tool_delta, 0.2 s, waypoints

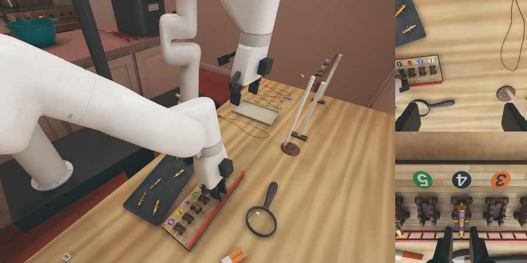R 65 493 317, 23 96 -18, 61 0 79, 20. L 145 290 518, 0 100 0, 70 0 71, 89. Camera 545, 0 65 76, 100 -1 0

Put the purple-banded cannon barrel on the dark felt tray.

R500500500500500500480 L500500500
